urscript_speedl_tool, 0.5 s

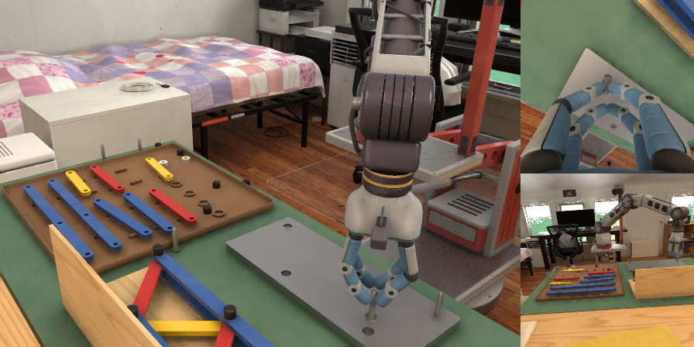R 156 429 573, 0 100 0, -97 0 25, 3, tips 18 -10 146, 18 9 146, -18 6 146, -18 -6 145. Base. Camera 508, 0 42 91, 100 -1 0

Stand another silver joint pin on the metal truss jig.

speedl(in_tool([0.001, 0.002, 0.006, 0.00, 0.00, 0.00]), a=5)
rq_move(255)
set_thumb([0.000, 0.000, 0.000])
set_index([0.000, 0.000, 0.000])
set_middle([0.000, 0.000, 0.000])
set_ring([0.000, 0.000, 0.000])
set_base([0.000, 0.000, 0.000])
